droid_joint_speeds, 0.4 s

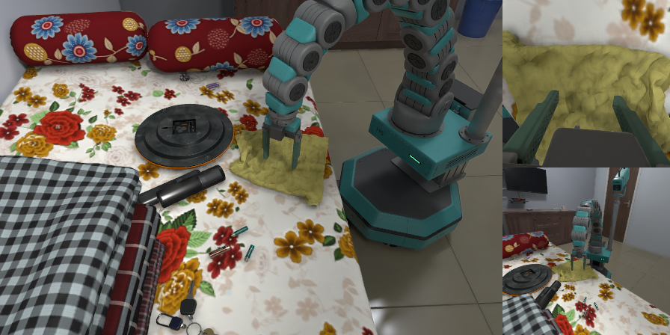R joints -9 10 6 19 -11 24 -27, 602 19 57, 0 0 -100, 55 -84 0, 70. Torso joints 211. Camera 1035 641 771, -35 -62 -70, -87 49 -1

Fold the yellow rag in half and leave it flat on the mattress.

[0.06, -0.08, -0.11, 0.08, 0.18, -0.03, 0.68, 0.39, 0.000]
